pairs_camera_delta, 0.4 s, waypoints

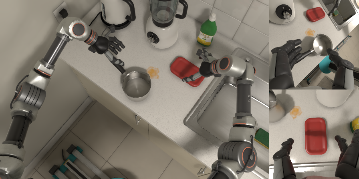R 273 -99 1172, -40 -4 92, 60 -77 23, 121, tips 0 -70 145, 23 103 129, 0 68 147, -23 103 129. L -66 -150 1117, 69 37 62, 16 76 -63, 72, tips 0 46 145, 23 -44 147, 0 -44 147, -23 -44 147. Base. Camera 1164, -6 -37 -93

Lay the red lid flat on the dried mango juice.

R: position x=+0 y=-4 z=+14 rotation rx=+0.0 ry=+1.0 rz=+0.7 grip=+1 thumb thumb_x=+0 thumb_y=+0 thumb_z=+0 index index_x=+0 index_y=+1 index_z=+1 middle middle_x=+0 middle_y=+0 middle_z=+0 ring ring_x=+0 ring_y=+1 ring_z=+1 | L: position x=+21 y=-2 z=+40 rotation rx=-3.0 ry=-1.9 rz=-0.2 grip=+2 thumb thumb_x=+0 thumb_y=+1 thumb_z=+0 index index_x=+0 index_y=-1 index_z=+0 middle middle_x=+0 middle_y=-1 middle_z=+0 ring ring_x=+0 ring_y=-1 ring_z=+0 | base forward=+0 left=+0 turn_left=+0.0
